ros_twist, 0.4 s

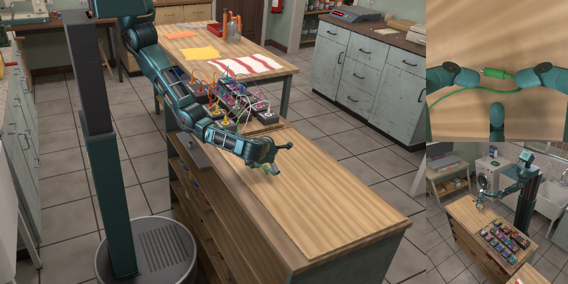R 443 -348 921, 36 29 -89, -70 -54 -46, 43, tips 0 -30 137, 26 15 137, -26 15 137. Base. Camera -179 -1237 1717, 34 77 -54, 92 -40 1

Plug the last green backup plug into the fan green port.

twist: {linear: {x: 0.018, y: 0.005, z: -0.051}, angular: {x: -0.02, y: 0.00, z: 0.00}}
gripper: {position: 0.039}
thumb: {thumb_x: 0.000, thumb_y: 0.010, thumb_z: 0.000}
index: {index_x: -0.008, index_y: -0.003, index_z: 0.000}
middle: {middle_x: 0.008, middle_y: -0.004, middle_z: 0.000}
cmd_vel: {linear: {x: 0.000, y: 0.000}, angular: {z: 0.000}}
